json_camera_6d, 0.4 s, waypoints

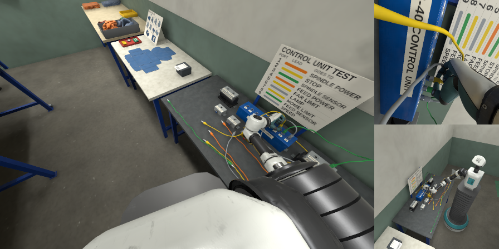R 562 14 737, 85 52 11, 44 -79 43, 3, tips 16 34 106, 18 59 108, 7 45 62, -10 43 55, -23 42 51. Base. Head -18 55. Camera 730, 0 -57 -82
{"arm": {"position": [0.562, 0.014, 0.737], "rotation": [-0.307, 0.314, 0.899, 0.435, -0.794, 0.425], "gripper": 0.003, "thumb": [0.016, 0.034, 0.106], "index": [0.018, 0.059, 0.108], "middle": [0.007, 0.045, 0.062], "ring": [-0.010, 0.043, 0.055], "little": [-0.023, 0.042, 0.051]}, "base": [0.000, 0.000, 0.000], "head": [-0.323, 0.959]}

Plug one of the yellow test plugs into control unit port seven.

{"arm": {"position": [0.562, 0.017, 0.739], "rotation": [-0.309, 0.315, 0.897, 0.436, -0.792, 0.428], "gripper": 0.000, "thumb": [0.021, 0.056, 0.093], "index": [0.023, 0.038, 0.094], "middle": [0.007, 0.045, 0.063], "ring": [-0.010, 0.044, 0.055], "little": [-0.022, 0.042, 0.051]}, "base": [0.000, 0.000, 0.001], "head": [-0.324, 0.959]}
